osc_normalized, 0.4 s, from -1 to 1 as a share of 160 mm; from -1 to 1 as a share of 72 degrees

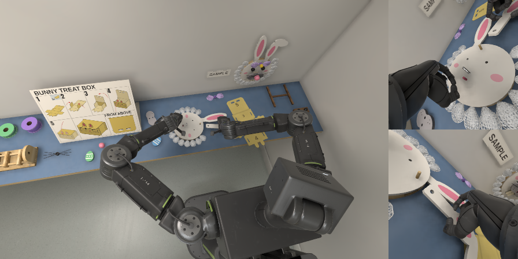R 509 -66 20, 1 -4 -100, 99 -16 1, 10, tips 16 23 91, 17 54 92, 5 37 53, -8 36 47, -18 35 43. L 552 163 46, 0 0 -100, -85 53 0, 0, tips 14 -32 89, 17 -44 91, 6 -38 52, -9 -36 46, -19 -35 42. Base. Camera 99 236 1019, 38 -14 -91, -21 -98 7

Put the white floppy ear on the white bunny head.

[0.001, 0.019, -0.067, 0.000, 0.001, 0.057, 1.00, 0.000, 0.000, 0.000, 0.000, 0.000, 0.000, 0.000, 0.000, 0.000, 0.000, 0.000, 0.000, 0.000, 0.000, 0.000, -0.004, -0.002, -0.092, 0.004, -0.004, 0.007, 1.00, 0.026, -0.127, -0.083, 0.026, 0.108, -0.090, -0.004, -0.006, -0.007, 0.001, -0.006, -0.007, -0.002, -0.006, -0.003, 0.000, 0.000, 0.000]
